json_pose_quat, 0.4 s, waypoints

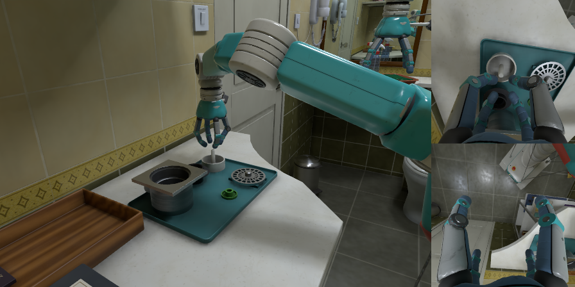R 419 21 288, 0 0 -100, 0 100 0, 126, tips 0 -73 123, 72 0 123, 0 72 123, -72 0 123. L 536 496 92, 0 0 -100, 0 -100 0, 30, tips 0 22 123, 21 0 123, 0 -22 123, -22 0 123. Base. Camera -226 746 400, 88 -30 -36, -33 -94 -2
{"right": {"position": [0.419, 0.021, 0.288], "rotation": [0.001, -0.001, -1.000, 0.000], "gripper": 0.126, "thumb": [0.000, -0.073, 0.123], "index": [0.072, 0.000, 0.123], "middle": [0.000, 0.072, 0.123], "ring": [-0.072, 0.000, 0.123]}, "left": {"position": [0.536, 0.496, 0.092], "rotation": [0.001, -1.000, 0.000, 0.000], "gripper": 0.030, "thumb": [0.000, 0.022, 0.123], "index": [0.021, 0.000, 0.123], "middle": [0.000, -0.022, 0.123], "ring": [-0.022, 0.000, 0.123]}, "base": [0.000, 0.000, 0.000]}

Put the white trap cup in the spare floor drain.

{"right": {"rotation": [0.000, -0.001, -1.000, 0.000]}, "left": {"position": [0.546, 0.492, 0.065], "index": [0.022, 0.000, 0.123]}}
